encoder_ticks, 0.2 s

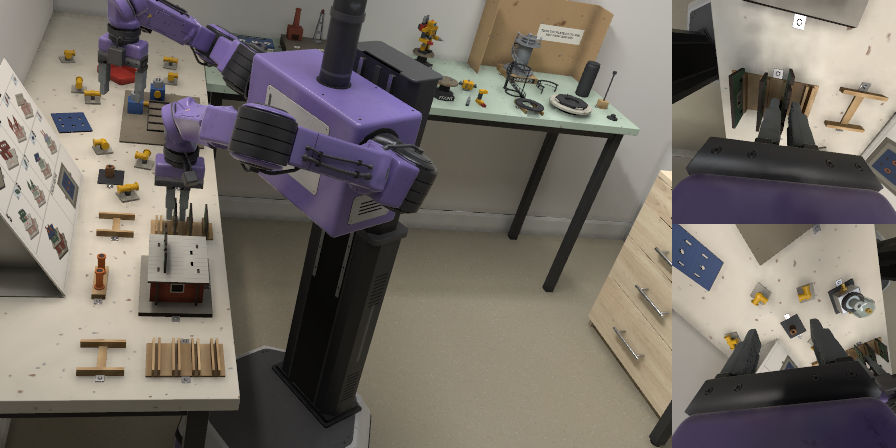R joints 120 117 86 136 -14 -157 47, 270 -438 177, 0 0 -100, -67 74 0, 70. L joints 111 -9 72 102 -51 -79 8, 291 -133 46, 0 0 -100, 88 -47 0, 15. Torso joints 675. Base. Camera 949 954 863, -61 -59 -53, -76 62 19
3417,3377,3030,3591,1883,265,2579,70,3306,1949,2870,3209,1471,1154,2141,15,675,0,0,2048

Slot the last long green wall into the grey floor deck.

3417,3377,3030,3591,1883,265,2579,70,3306,1949,2870,3209,1471,1154,2141,15,675,0,0,2048
